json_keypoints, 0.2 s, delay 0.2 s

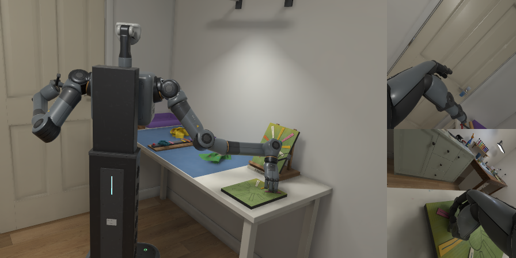R -74 -746 16, -1 -1 -100, -99 15 1, 0, tips 17 40 106, 24 49 107, 6 44 71, -13 41 63. L 365 424 380, 91 -40 -12, -41 -91 -10, 96, tips 17 13 122, 29 -106 123, 6 -107 125, -18 -107 121. Camera -1472 -352 683, 96 0 -27, 3 -100 8
{"right": {"points": [-73.0, -744.4, 135.9, -64.0, -747.2, 15.8, -83.7, -744.2, 15.9], "thumb": [16.7, 39.8, 105.7], "index": [24.2, 49.2, 107.1], "middle": [5.6, 43.8, 71.1], "ring": [-13.2, 40.6, 63.1]}, "left": {"points": [256.1, 471.9, 393.6, 341.3, 371.3, 373.6, 389.1, 476.3, 385.7], "thumb": [16.8, 12.6, 122.0], "index": [29.1, -105.9, 123.5], "middle": [5.6, -106.9, 124.6], "ring": [-18.0, -107.0, 121.0]}}

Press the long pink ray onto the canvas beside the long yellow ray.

{"right": {"points": [-71.9, -744.6, 144.6, -62.4, -746.0, 24.5, -82.2, -743.1, 24.6], "thumb": [17.8, 42.6, 105.3], "index": [23.7, 47.3, 105.9], "middle": [5.6, 43.7, 68.1], "ring": [-13.2, 40.6, 60.4]}, "left": {"points": [255.9, 469.9, 394.8, 340.9, 369.3, 374.6, 388.9, 474.2, 386.9]}}
